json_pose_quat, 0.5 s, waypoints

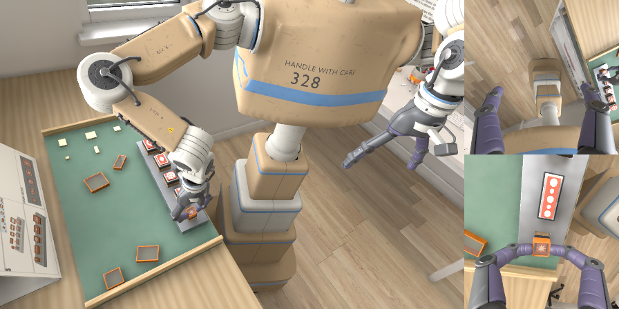R 265 -328 49, 1 0 -100, -54 84 0, 20, tips 0 -19 129, 0 17 129. L 344 37 386, 0 0 -100, 0 -100 0, 126, tips 0 75 146, 0 -74 147. Base. Camera 670 -359 767, -66 17 -74, 10 98 15
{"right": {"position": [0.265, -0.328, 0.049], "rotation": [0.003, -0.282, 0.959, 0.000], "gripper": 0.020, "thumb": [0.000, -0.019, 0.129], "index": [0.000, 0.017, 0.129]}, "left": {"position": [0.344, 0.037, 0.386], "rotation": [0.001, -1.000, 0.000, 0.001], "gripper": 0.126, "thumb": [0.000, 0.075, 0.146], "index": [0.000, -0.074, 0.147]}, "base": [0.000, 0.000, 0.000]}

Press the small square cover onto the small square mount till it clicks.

{"right": {"position": [0.263, -0.330, 0.046], "rotation": [0.002, -0.282, 0.959, 0.000], "gripper": 0.004, "thumb": [0.000, -0.003, 0.120], "index": [0.000, -0.007, 0.115]}, "left": {"position": [0.346, 0.036, 0.386]}}
